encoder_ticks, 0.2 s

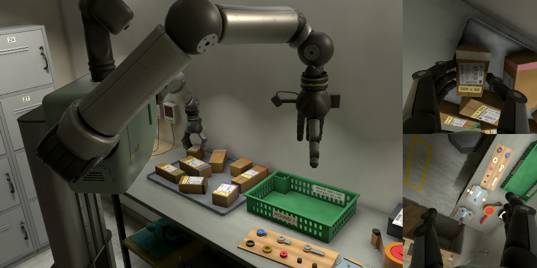R joints 134 0 -122 76 -71 50 72, 560 0 477, 0 0 -100, 0 100 0, 126, tips 0 -75 145, 23 74 147, 0 74 147, -23 74 147. L joints 3 84 -104 31 19 52 -89, 66 882 76, 0 -1 -100, 96 -27 1, 54, tips 0 39 145, 23 -33 147, 0 -33 147, -23 -33 147. Torso joints 874. Base. Camera 479 -877 869, -19 91 -37, 98 18 -7
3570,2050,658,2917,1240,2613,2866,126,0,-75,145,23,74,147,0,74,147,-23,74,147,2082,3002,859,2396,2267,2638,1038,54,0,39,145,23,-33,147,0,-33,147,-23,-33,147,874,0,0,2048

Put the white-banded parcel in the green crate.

3570,2051,658,2918,1240,2613,2866,126,0,-75,145,23,74,147,0,74,147,-23,74,147,2208,3043,763,2455,2217,2629,990,39,0,31,143,23,-28,146,0,-28,146,-23,-28,146,874,0,0,2048
